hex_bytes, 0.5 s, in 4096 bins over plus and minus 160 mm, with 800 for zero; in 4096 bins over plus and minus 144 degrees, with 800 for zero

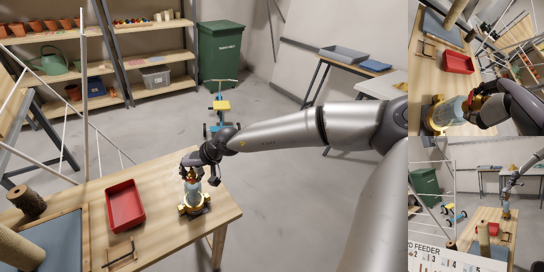R -38 473 347, 0 100 -1, -92 0 39, 20, tips 10 23 104, 21 54 105, 5 55 105, -8 36 47. Base. Camera 653, 0 66 75, 100 0 0

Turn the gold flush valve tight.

7F07FB7FB7FE7FA8ADF1480F7C881C7FF81780A80182280B800800800800800800
